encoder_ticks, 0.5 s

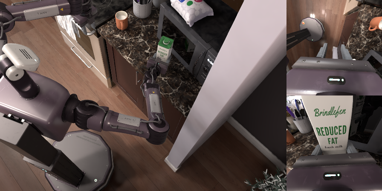R joints 67 84 -94 109 15 -29 85, 626 -402 1041, 97 -6 -24, -7 -100 0, 67. L joints 151 -8 -139 77 -45 70 -115, 514 -16 1217, 0 0 -100, 93 -36 0, 45. Torso joints 751. Camera -225 -568 2241, 42 14 -90, 36 -93 3
2807,3003,982,3293,2219,1724,3014,67,3761,1961,469,2920,1534,2846,745,45,751

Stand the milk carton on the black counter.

2769,2970,963,3241,2281,1739,2998,65,3759,1959,467,2917,1535,2847,744,45,751
